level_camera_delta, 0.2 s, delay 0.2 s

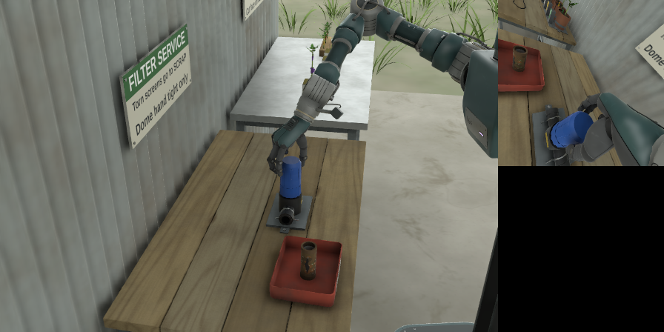R 97 747 1316, 1 100 0, -84 0 -54, 64, tips 15 7 124, 24 86 125, 6 86 125, -10 40 66, -21 39 60. Camera 898, -1 49 87, 100 2 0

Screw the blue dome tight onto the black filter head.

R500500500500503500472t500510500i500489500m500490500r500500500l500500499
